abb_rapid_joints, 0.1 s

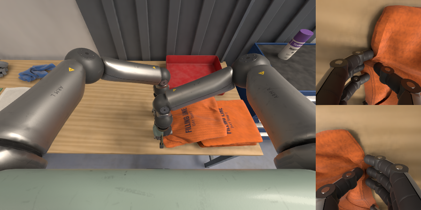R joints 81 10 -118 108 -64 -21 95, 373 -20 820, 7 1 -100, -2 100 1, 5, tips 0 -19 145, 23 2 147, 0 4 148, -23 0 147. L joints 84 0 -119 73 -61 4 -104, 507 -17 820, -4 -1 -100, 2 -100 1, 15, tips 0 18 145, 23 -1 147, 0 -14 147, -23 -3 147. Torso joints 808. Base. Head 0 57. Camera 124 0 1521, 54 0 -84, 0 -100 0
T_ROB_R: MoveAbsJ [80.9,10.2,-118.0,107.9,-64.1,-21.4,94.6], vmax, fine, tool0;
T_ROB_R: g_MoveTo 5.1;
T_ROB_R: Set_thumb [0.0,-18.6,145.2];
T_ROB_R: Set_index [23.0,2.2,147.0];
T_ROB_R: Set_middle [0.0,4.2,147.6];
T_ROB_R: Set_ring [-23.0,0.4,146.9];
T_ROB_L: MoveAbsJ [83.5,0.4,-118.9,73.1,-60.5,4.2,-103.9], vmax, fine, tool0;
T_ROB_L: g_MoveTo 14.7;
T_ROB_L: Set_thumb [0.0,17.9,145.3];
T_ROB_L: Set_index [23.0,-0.8,147.2];
T_ROB_L: Set_middle [0.0,-14.4,146.6];
T_ROB_L: Set_ring [-23.0,-2.9,146.8];
Set_torso [808.4];
Set_base [0.0,0.0,0.0];
Set_head [0.0,57.3];

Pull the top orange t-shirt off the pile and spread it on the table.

T_ROB_R: MoveAbsJ [80.7,10.3,-118.3,107.7,-63.9,-21.6,94.3], vmax, fine, tool0;
T_ROB_R: g_MoveTo 0.0;
T_ROB_R: Set_thumb [0.0,-8.6,141.7];
T_ROB_R: Set_index [23.0,-1.7,144.5];
T_ROB_R: Set_middle [0.0,0.3,144.5];
T_ROB_R: Set_ring [-23.0,-4.1,144.4];
T_ROB_L: MoveAbsJ [83.3,0.3,-119.1,72.9,-60.4,4.2,-104.1], vmax, fine, tool0;
T_ROB_L: g_MoveTo 1.3;
T_ROB_L: Set_thumb [0.0,8.5,141.8];
T_ROB_L: Set_index [23.0,4.2,144.7];
T_ROB_L: Set_middle [0.0,-7.9,145.1];
T_ROB_L: Set_ring [-23.0,0.4,144.8];
